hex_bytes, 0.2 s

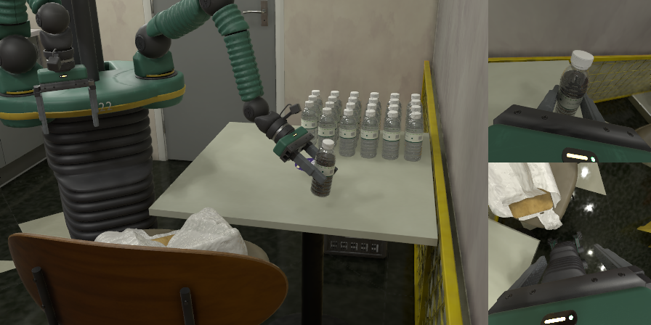R -450 427 1298, 0 100 0, -93 0 -37, 110. L 194 586 1300, 68 55 -48, -61 6 -79, 47. Base. Camera 1448, -1 39 92, 100 4 0

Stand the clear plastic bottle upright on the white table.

8008008008008008000008F76AC9DE87592675F9EC800800800
